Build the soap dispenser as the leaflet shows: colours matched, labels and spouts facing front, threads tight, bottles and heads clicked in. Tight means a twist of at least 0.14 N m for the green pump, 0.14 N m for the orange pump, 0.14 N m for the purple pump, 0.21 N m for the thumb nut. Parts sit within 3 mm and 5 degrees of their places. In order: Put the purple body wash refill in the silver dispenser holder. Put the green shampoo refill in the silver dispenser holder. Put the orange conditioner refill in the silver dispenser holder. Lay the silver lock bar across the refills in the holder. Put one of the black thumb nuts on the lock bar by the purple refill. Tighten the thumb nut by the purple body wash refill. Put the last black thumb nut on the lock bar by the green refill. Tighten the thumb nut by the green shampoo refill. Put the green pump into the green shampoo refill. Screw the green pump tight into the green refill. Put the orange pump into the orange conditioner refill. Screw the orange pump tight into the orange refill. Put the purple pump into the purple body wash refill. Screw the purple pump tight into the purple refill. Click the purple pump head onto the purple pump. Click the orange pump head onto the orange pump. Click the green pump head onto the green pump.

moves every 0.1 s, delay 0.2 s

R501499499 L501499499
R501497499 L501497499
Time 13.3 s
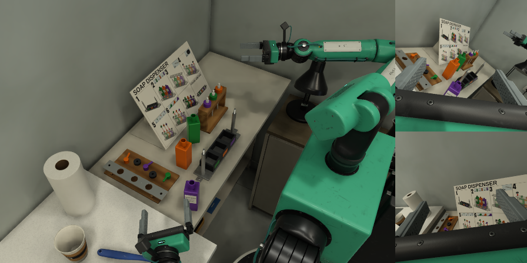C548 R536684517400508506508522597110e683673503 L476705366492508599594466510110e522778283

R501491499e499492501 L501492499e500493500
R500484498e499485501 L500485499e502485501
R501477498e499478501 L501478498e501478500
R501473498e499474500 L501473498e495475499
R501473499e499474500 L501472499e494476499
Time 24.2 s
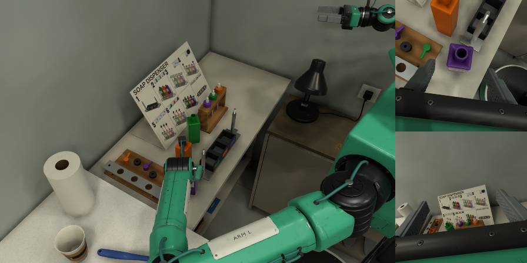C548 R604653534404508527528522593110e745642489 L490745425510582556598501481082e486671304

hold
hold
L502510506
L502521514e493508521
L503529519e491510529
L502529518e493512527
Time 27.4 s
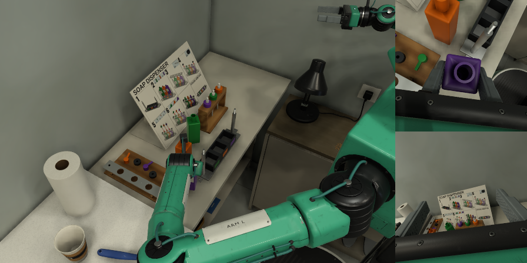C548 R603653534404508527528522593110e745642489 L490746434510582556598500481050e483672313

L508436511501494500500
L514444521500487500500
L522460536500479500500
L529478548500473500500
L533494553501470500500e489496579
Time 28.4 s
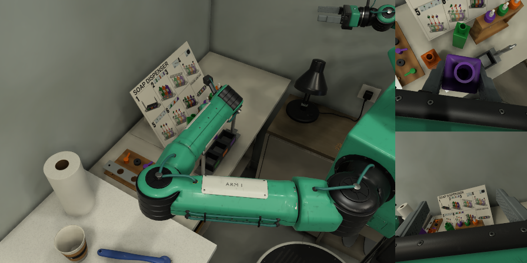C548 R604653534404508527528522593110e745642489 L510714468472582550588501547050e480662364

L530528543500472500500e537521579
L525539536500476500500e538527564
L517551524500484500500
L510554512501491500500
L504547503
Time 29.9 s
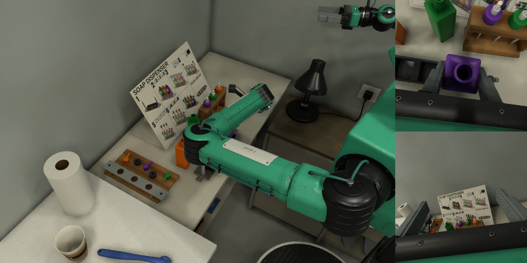C548 R604653534404508527528522593110e745642489 L526748493450582529551501586050e501683403

L501504498
L501504498
L500503498
L500504498
L500504498
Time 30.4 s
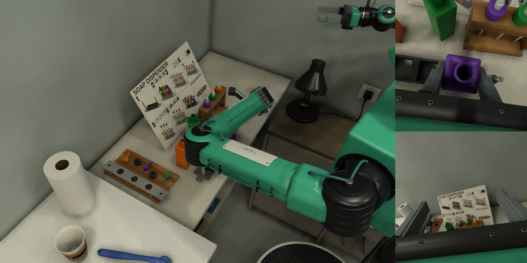C548 R604653534404508527528522593110e745642489 L526751493450582529551501586050e501685403

L500504499
L500504499
L501504498
L501504498
L500504498
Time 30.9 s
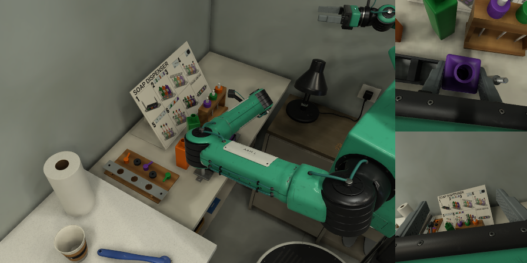C548 R604653534404508527528522593110e745642489 L526754493450582529551501586050e502687403

L500504498
L500503499
L500503499
L500504498
L500504498
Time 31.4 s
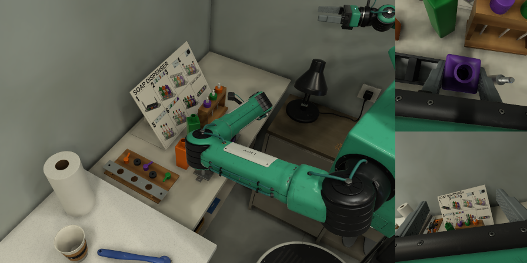C548 R604653534404508527528522593110e745642489 L526757493450582529551501586050e502688403

L500504498
L500504499500499500500e502499503
L499506499
L499508499
L498510499
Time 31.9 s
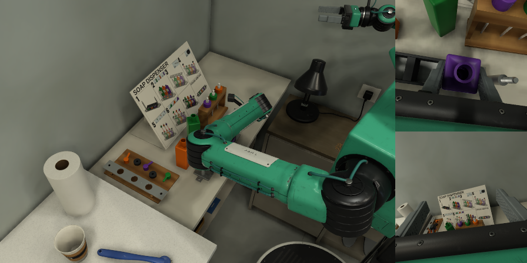C548 R604653534404507527528522594110e745642489 L526758493450581529550501586050e503688403

L498511499
hold
L500499499
hold
hold
hold
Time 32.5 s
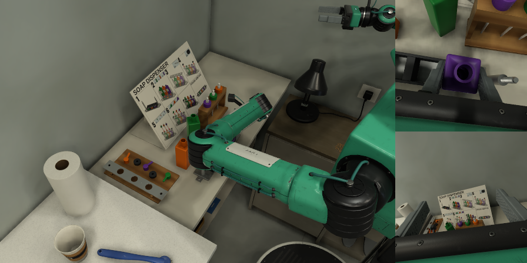C548 R604653534404508527528522593110e745642489 L526758493449581529550501586050e503688403

hold
hold
L500500498500500499510
L500500498500500499507
hold
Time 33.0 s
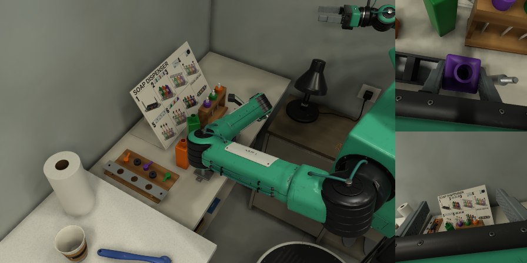C548 R604653534404508527528522593110e745642489 L526758493449581529550501586052e503688403

hold
hold
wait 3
L499500498
hold
L500499498
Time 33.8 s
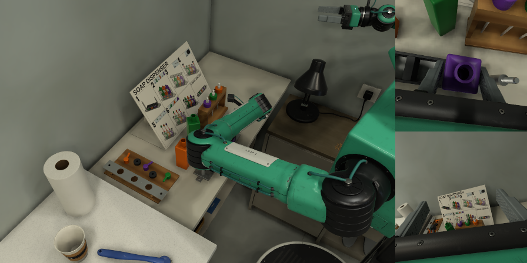C548 R604653534404508527528522593110e745642489 L526759493450582528550501586057e503688403

hold
hold
L500485499
L499470498500500500503
L495455499500497499500
L490450499499493497505
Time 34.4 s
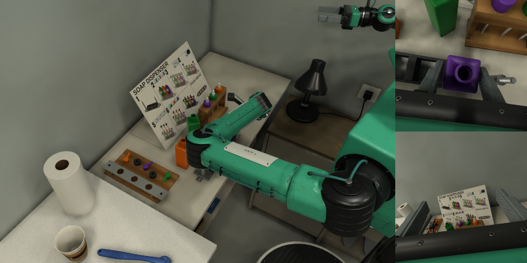C548 R604653534404508527528522593110e745642489 L526753493450582528550501586060e501686403

L478457501497486493500
L466473502496478489507
L459491503496474486500
L458505504497472485507
L458514504498471484500
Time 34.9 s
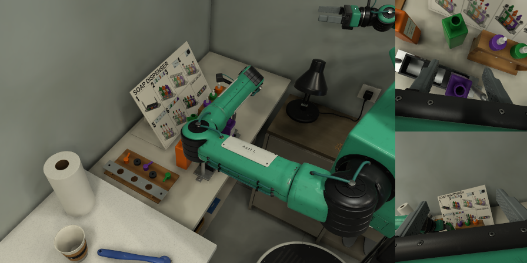C548 R604653534404508527528522593110e745642489 L513736494457590511524500597072e499679403

L460516504500473485503
L468514503501478489500
L478510502502484492500
L489504501502492496500
hold
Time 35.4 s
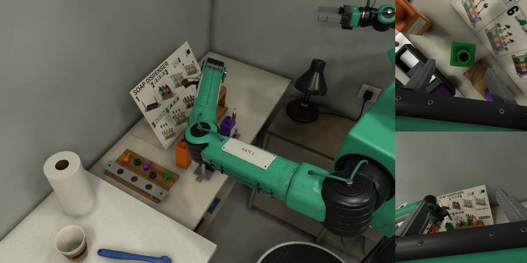C548 R604653534404508527528522593110e745642489 L495744497479598495481501598082e503684405

hold
hold
L499512498
L497525498499500501500
L496533497
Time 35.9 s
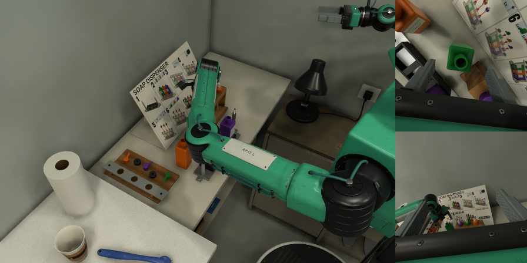C548 R604653534404508527528522593110e745642489 L494746497480598496479500598082e503685405

L496530498
L496525497
L497518498
L499509498
hold
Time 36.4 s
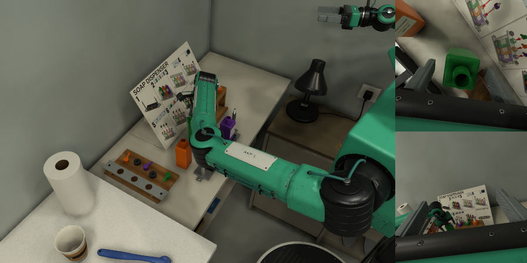C548 R604653534404508527528522593110e745642489 L492760496479598495479501598082e507691407

hold
L500499499500500500460
L500499499500500500460
L500498498500500500460
L500498498500500500460
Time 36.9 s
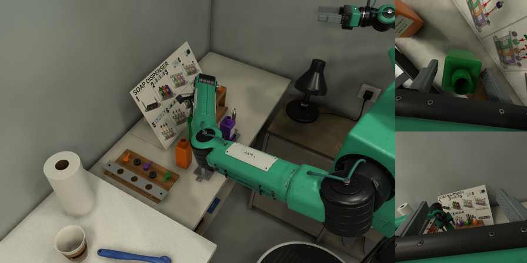C548 R604653534404508527528522593110e745642489 L492761496479598495479501598052e507691407

L500498498500500500490
L500498498500500500490
L500498498500500500490
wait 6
L501497499
hold
hold
hold
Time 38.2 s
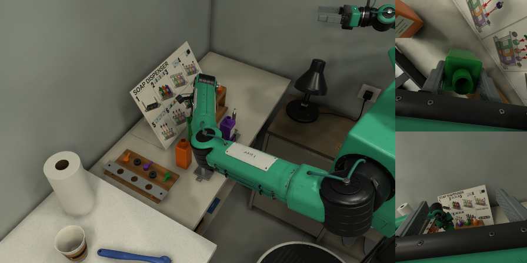C548 R604653534404508527528522593110e745642489 L492761496479598494479501598050e507691407

L502487495500506500500
L504476491500514500500
L506475486500526500500
L509481480500536500500
L511484477500542500500
